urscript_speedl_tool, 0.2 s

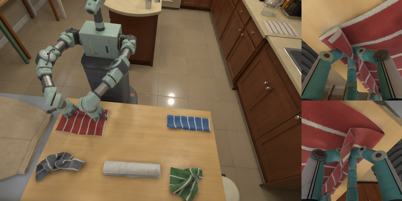R -459 961 562, 2 96 27, 8 -27 96, 0, tips 0 -12 143, 5 2 141, -5 5 142. L -279 959 542, 2 96 27, -7 27 -96, 0, tips 0 10 145, 4 -3 144, -6 -3 144. Base. Camera 1848, 6 82 58, 100 -7 0

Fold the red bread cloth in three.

speedl(in_tool([0.000, 0.000, 0.000, 0.00, 0.00, 0.00]), a=5) # right
rq_move(255) # right
set_thumb([0.000, -0.093, 0.051]) # right
set_index([0.107, 0.061, 0.075]) # right
set_middle([-0.110, 0.062, 0.076]) # right
speedl(in_tool([0.000, 0.000, 0.000, 0.00, 0.00, 0.00]), a=5) # left
rq_move(255) # left
set_thumb([0.000, 0.105, 0.052]) # left
set_index([0.125, -0.071, 0.087]) # left
set_middle([-0.120, -0.070, 0.082]) # left
set_base([0.000, 0.000, 0.00])
